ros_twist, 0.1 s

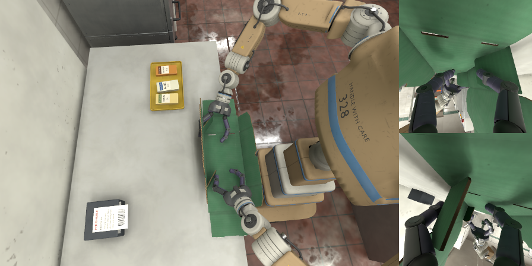R 474 -102 29, 34 78 -53, -93 21 -28, 78, tips 0 -48 146, 0 47 147. L 442 61 47, 22 -75 -62, 96 29 0, 44, tips 0 30 145, 0 -31 147. Base. Camera 554 218 867, -4 -38 -93, -100 8 1

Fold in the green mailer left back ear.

right_twist: {linear: {x: 0.002, y: -0.004, z: -0.002}, angular: {x: 0.00, y: 0.00, z: 0.00}}
right_gripper: {position: 0.095}
right_thumb: {thumb_x: 0.000, thumb_y: 0.000, thumb_z: 0.000}
right_index: {index_x: 0.000, index_y: 0.012, index_z: -0.007}
left_twist: {linear: {x: 0.017, y: -0.025, z: 0.000}, angular: {x: 0.00, y: 0.03, z: 0.13}}
left_gripper: {position: 0.045}
left_thumb: {thumb_x: 0.000, thumb_y: 0.003, thumb_z: 0.009}
left_index: {index_x: 0.000, index_y: 0.000, index_z: 0.000}
cmd_vel: {linear: {x: 0.000, y: 0.000}, angular: {z: 0.00}}
